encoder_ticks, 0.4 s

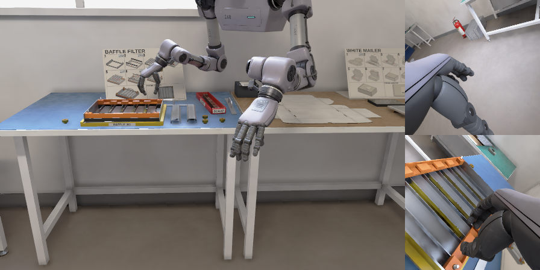R joints -27 7 134 -14 -76 34, 314 -340 874, 0 0 -100, 87 -49 0, 34, tips 15 22 124, 23 71 125, 5 71 126, -13 71 122, -33 72 109. L joints 22 22 84 23 -70 -2, 594 424 885, 0 0 -100, -100 0 0, 96, tips 15 12 123, 26 -105 124, 5 -106 125, -16 -106 122, -40 -102 103. Torso joints 480. Base. Camera 1294 890 1225, -70 -63 -34, -67 74 1
1744,2130,3577,1886,1178,2436,34,15,22,124,23,71,125,5,71,126,-13,71,122,-33,72,109,2301,2302,3007,2310,1253,2022,96,15,12,123,26,-105,124,5,-106,125,-16,-106,122,-40,-102,103,480,0,0,2048

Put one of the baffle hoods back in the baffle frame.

1745,2126,3577,1885,1178,2433,34,15,22,124,23,71,126,5,71,126,-13,71,122,-33,71,109,2301,2304,3006,2311,1253,2021,96,15,12,123,26,-105,124,5,-106,125,-16,-106,122,-40,-102,103,480,-1,44,2020
